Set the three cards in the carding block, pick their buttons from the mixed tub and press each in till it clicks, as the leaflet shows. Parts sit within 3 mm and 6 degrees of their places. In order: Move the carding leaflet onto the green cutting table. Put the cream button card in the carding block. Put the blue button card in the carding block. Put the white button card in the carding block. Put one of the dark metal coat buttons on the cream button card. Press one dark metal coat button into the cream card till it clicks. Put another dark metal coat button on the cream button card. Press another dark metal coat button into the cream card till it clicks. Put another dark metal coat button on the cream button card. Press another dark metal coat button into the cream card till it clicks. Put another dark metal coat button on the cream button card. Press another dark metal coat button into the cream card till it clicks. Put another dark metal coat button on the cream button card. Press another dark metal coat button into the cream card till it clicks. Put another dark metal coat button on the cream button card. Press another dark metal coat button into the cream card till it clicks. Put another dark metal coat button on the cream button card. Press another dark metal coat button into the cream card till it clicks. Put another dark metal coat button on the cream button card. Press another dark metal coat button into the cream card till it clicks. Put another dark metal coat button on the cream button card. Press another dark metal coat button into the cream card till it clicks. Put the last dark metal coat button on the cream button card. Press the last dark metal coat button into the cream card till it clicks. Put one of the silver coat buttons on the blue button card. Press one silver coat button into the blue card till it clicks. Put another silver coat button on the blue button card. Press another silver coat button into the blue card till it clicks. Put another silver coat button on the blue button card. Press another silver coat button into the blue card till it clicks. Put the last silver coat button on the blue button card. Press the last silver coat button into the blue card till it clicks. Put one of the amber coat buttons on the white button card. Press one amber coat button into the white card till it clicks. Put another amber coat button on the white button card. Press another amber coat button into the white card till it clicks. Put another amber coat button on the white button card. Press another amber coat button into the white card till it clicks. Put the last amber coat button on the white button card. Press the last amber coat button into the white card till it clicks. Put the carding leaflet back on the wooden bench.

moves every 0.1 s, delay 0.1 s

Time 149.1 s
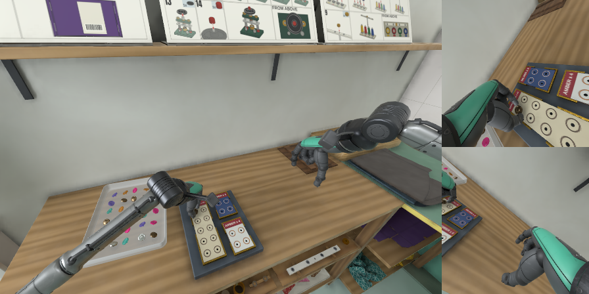C533 R562580344501600499464501593049t515503625i515591625m506543574r490540566l478539560e625549259 L484619341499600500475499403011t515472625i515435625m506456572r490460564l479460558e415589261 E494526

hold
hold
Lm500500501
Lt500502500
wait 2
Lt499502500
hold
L499496498499500500500t499504500i500498500
L499491496498500501500l500501501
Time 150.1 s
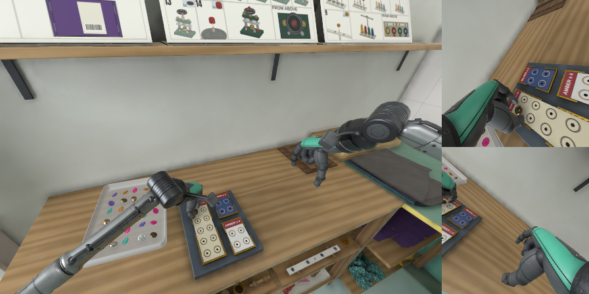C533 R562580344501600499464501593049t515503625i515591625m506543574r490540566l478539560e625549258 L484619341499600500475499403015t515475624i515433625m506456574r490460565l478460559e415589261 E494526

L498490493495500502500t500501500r500500501
L496493488491501502500
L496498487491501502500
L498503492
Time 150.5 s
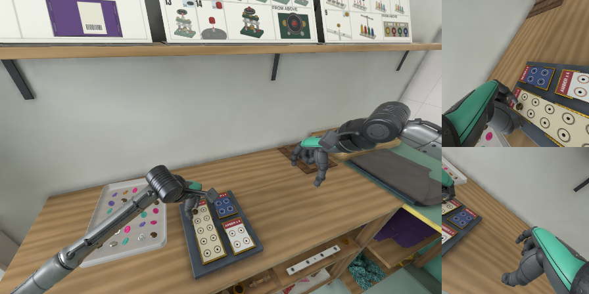C533 R562580344501600499464501593049t515503625i515591625m506543574r490540566l478539560e625549259 L483616338497600493475492404018t515477624i516431625m506456574r490460566l478461560e415588263 E494526

L500507498
L500508500
L499507500i499498500
L499506499
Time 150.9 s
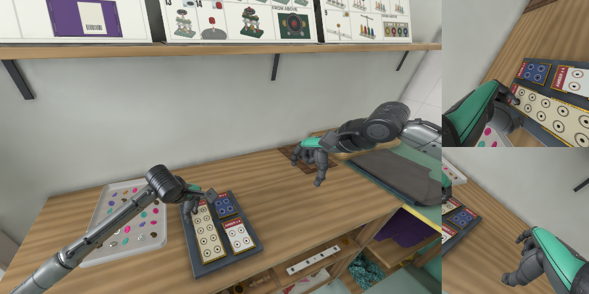C533 R562580344501600499464501593049t515503625i515591625m506543574r490540566l478539560e625549259 L482618336496599489474489404017t515477624i516432625m506456574r490460566l478461560e415588263 E494526

hold
Li499496501
hold
L499502499t501499500i500498501
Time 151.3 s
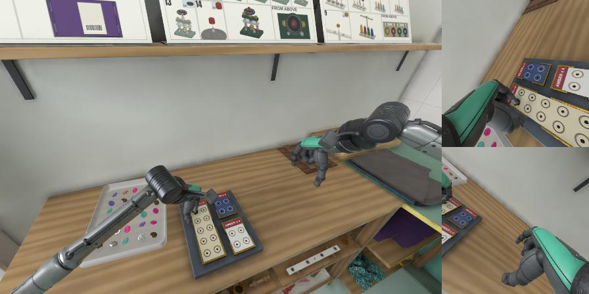C533 R562580344501600499464501593049t515503625i515591625m506543574r490540566l478539560e625549259 L482618336497599490474489404017t515477624i515433625m506456574r490460566l478461560e415588263 E494526

L499496500t501498500i500499501m500500499r500500499l501500499
L492490506500495501500r500500498
L481485516502487500500t500498500i500501500l501499498
L468487527504478500500t500498500i500502500m500500499
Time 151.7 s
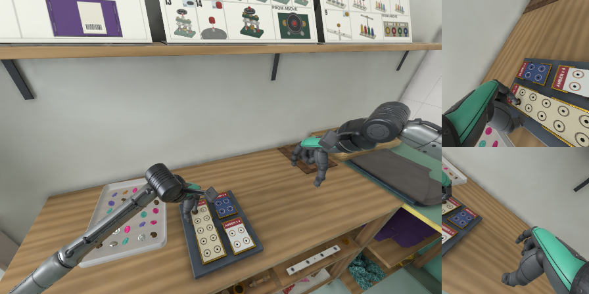C533 R562580344501600499464501593049t515503625i515591625m506543574r490540566l478539560e625549258 L481616337496599489476488404016t515475624i515431626m507456573r490460565l479461559e415587263 E494526

L457493536506471500500i500502500m500500501r500500501l500500501
L450499542507467501500i500502500l500500501
L448503543506465501500t500499500i500503499m499500500r500499500e504494509
L449507543505465501500i500501500m500500501r500500501e509491514
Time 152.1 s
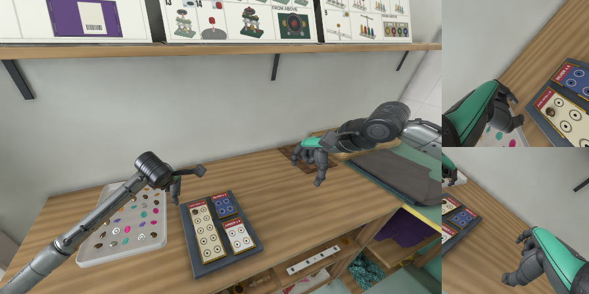C533 R562580344501600500464501593049t515503625i515591625m506543574r490540566l478539560e625549259 L465613351499600495513495401014t516473624i515433626m507456573r490460565l479461559e415586265 E494526

L449510543503466501500m500500501
L455511539501470501500
L465509530501476501500
L478506519501484501500
